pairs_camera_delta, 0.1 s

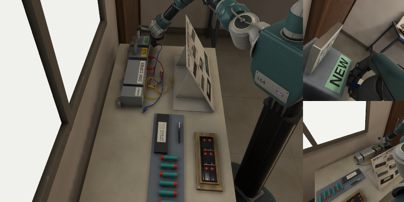R 11 -325 1678, -8 62 78, 10 -77 62, 6, tips 10 37 123, 23 54 124, 7 62 126, -10 43 56, -22 42 51. Base. Camera 1012, 1 -70 -71

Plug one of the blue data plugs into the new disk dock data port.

position x=+0 y=+0 z=+0 grip=-6 thumb thumb_x=+0 thumb_y=+11 thumb_z=-4 index index_x=-1 index_y=-4 index_z=-1 middle middle_x=-1 middle_y=-9 middle_z=-4 ring ring_x=+0 ring_y=+0 ring_z=+0 little little_x=+0 little_y=+0 little_z=+0 | base forward=+0 left=+0 turn_left=+0.0
